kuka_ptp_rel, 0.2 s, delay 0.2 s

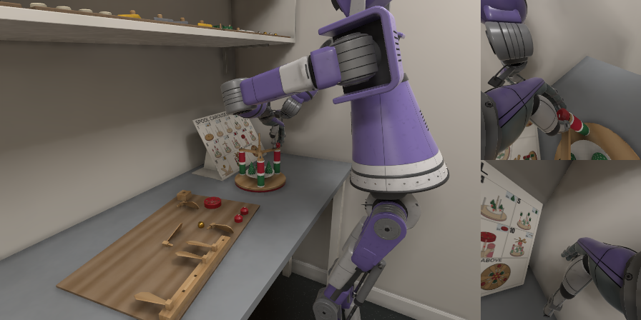R joints -63 132 30 108 25 -79 140, 490 -400 172, 27 -32 -91, 59 -69 42, 96, tips 15 -12 123, 21 106 124, 4 106 125, -13 107 122. L joints 86 9 -97 85 90 -43 -26, 384 -167 156, 2 -3 -100, 11 99 -3, 22, tips 16 -27 124, 24 -65 125, 6 -64 126, -10 -42 57. Torso joints 521. Base. Camera -135 899 501, 53 -78 -33, -84 -54 -4

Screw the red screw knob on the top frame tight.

R: PTP_REL {A1 -0.12, A2 0.06, A3 0.01, A4 -0.09, A5 0.02, A6 0.04, A7 0.02}
L: PTP_REL {A1 -4.73, A2 1.18, A3 4.45, A4 5.81, A5 -21.17, A6 -5.69, A7 26.59}
L: GRIP(25.2)
L: SET_thumb({thumb_x 0.7, thumb_y 2.5, thumb_z 0.4})
L: SET_index({index_x 0.1, index_y -1.6, index_z 0.3})
L: SET_middle({middle_x 0.6, middle_y -2.8, middle_z 0.5})
